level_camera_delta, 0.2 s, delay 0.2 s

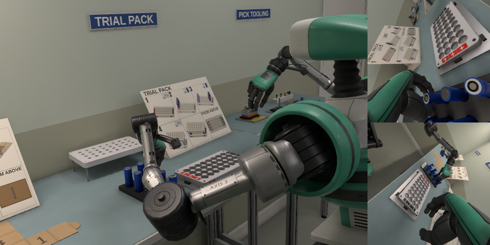R 267 325 1320, -24 94 25, -72 0 -69, 33, tips 15 23 124, 24 71 125, 6 71 125, -10 40 67, -21 39 60. L -134 454 1073, -33 93 14, -41 0 -91, 20, tips 15 -30 124, 24 -65 125, 6 -65 125, -10 -40 65, -22 -39 58. Base. Camera 529, -2 27 96, 100 6 0

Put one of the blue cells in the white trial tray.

R500500500500500500499t500499500i500500500m500500500r500500500l500500500 L554476534499521497484t501486495i499507498m500505498r500500496l501499496 B500500500
